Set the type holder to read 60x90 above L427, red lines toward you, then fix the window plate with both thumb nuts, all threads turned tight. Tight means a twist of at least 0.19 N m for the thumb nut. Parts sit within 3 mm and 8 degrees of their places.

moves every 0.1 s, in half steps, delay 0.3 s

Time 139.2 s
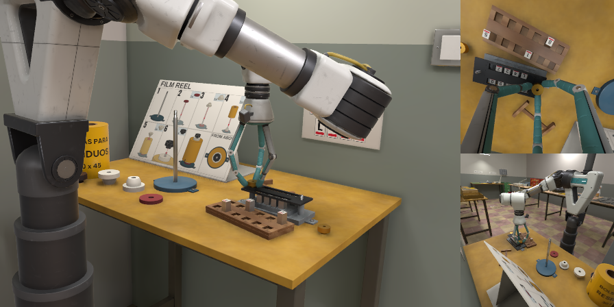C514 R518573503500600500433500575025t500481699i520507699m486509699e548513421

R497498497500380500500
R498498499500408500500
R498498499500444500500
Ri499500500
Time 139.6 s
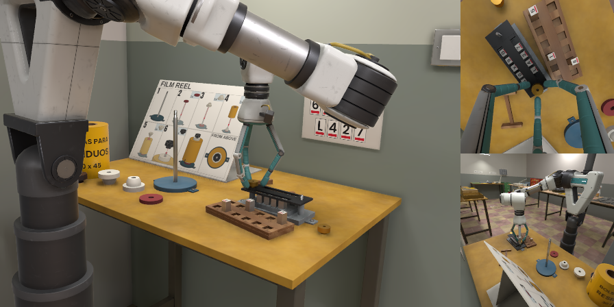C514 R517573503500600500401500512036t500475699i522511700m480513699e550509421

Rt500500501
hold
hold
Rt500503500i497499500m502499500
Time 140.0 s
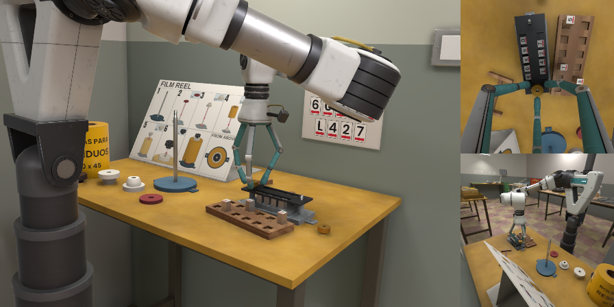C514 R517573502500600500404500472037t500475699i522512700m479512700e551507421

Rt500509500i493496500m507496500
Rt500506500i496498500m504497500
Rt500506500i496497500m504497500
Rt500506498i494496498m506497498
R496496501500502500500t500514495i483490494m516491494
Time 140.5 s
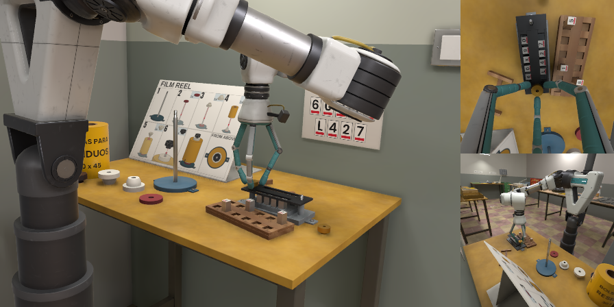C514 R517573502500600500404500471029t500479700i518510700m482511700e551507421

R496496501500516500500t500520492i474485489m525486489e503496495
R496496501500530500500t500521492i473484488m526484488
R496496501500544500500i474485488m524485489
R494496501500552500500m523484489
R494496501500554500500t500519493i474487489m521483490
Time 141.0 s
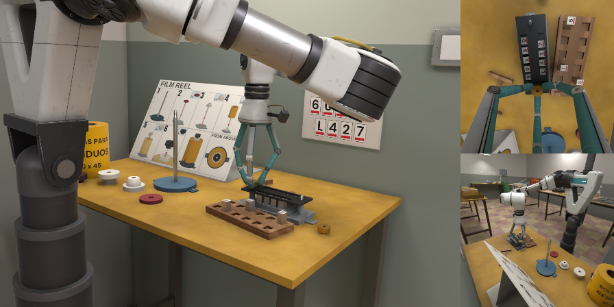C514 R518573502500600500404500473020t500484699i515509699m486509699e551507421

R494496501500552500500t500522491i470486486m522480488
R496496501500550500500t500525490i465487484m523477486
R496496499500546500500t500528489i461487482m525474485
R496496499500542500500t500529488i458487481m525472484
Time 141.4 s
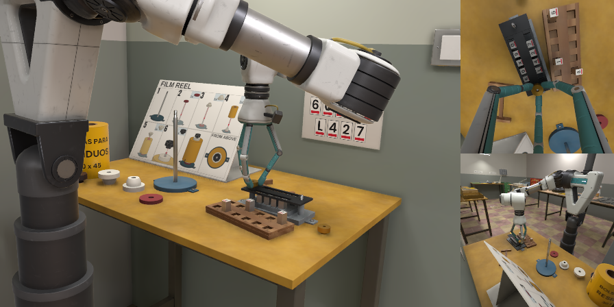C514 R517573503500600500400500499020t500484699i517506699m489511698e551508421

R496496499500538500500i458488480m525470484
R496496499500526500500m524469484
Ri457489480m523469484
Rm523468483
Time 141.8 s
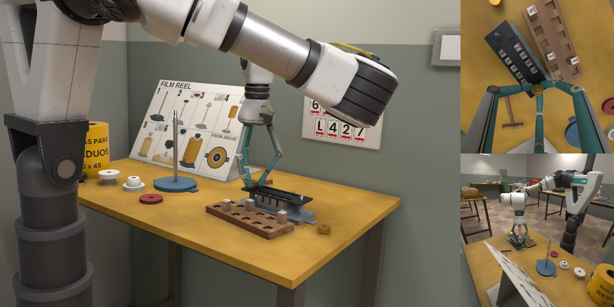C514 R517573503500600500403500525019t500484699i517504699m491512698e550509421

Rt501530488i456490480m522467483
hold
Rt501530488m522465483
R496496499500508498500
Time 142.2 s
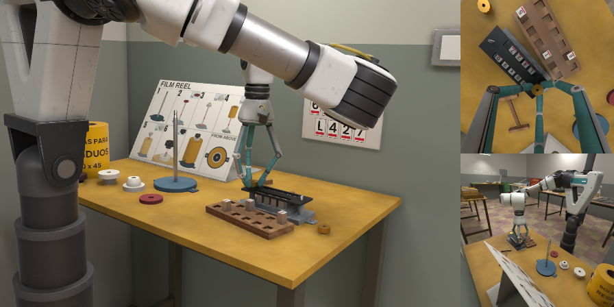C514 R517573503500600500406500535019t500484699i517505699m491511698e550510421

R496496499500520498500t501530488m521464483
R496496499500530500500
R496496499502534500500
R496496499502528500500t501530488i458488480m521463483
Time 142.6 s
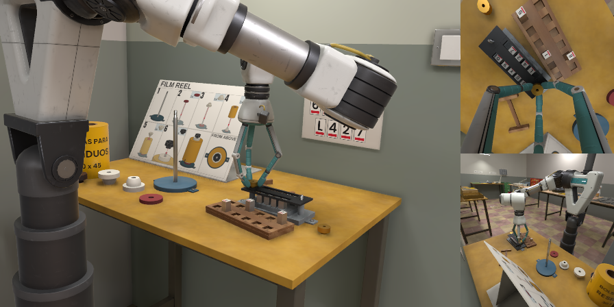C514 R517573503500600500407500536019t500484699i515507699m491511698e550510421

Rt501531487m521463482
R496496499500510500500t501531487i457488480m521462482
Rt501532487i457488479m522461481
Rt501534486i456487478m523461480
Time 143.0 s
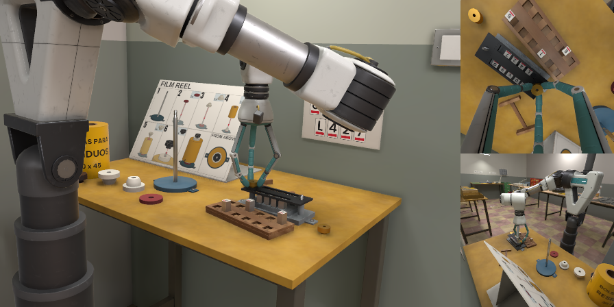C514 R517573503500600500413500550019t500483699i515507699m490510698e550511421

Rt501534486i456486478
Rt501526490i468487485m523473485
R498496499500502500500t500509497i488496496m507490496
R498494499t500499500i501500500m499500500
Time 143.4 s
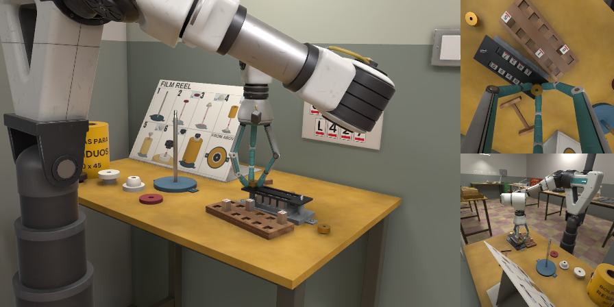C514 R517573503500600500415500552019t500482699i513508699m490509698e549511421

R500488498500500500500t500499500i501501500m498500500
R501480498500496500500t500499500i501501500m498500500
R506466492500480500500t500499500i501501500m498500500
R511458485500460500500t500495500i505503500m494502500
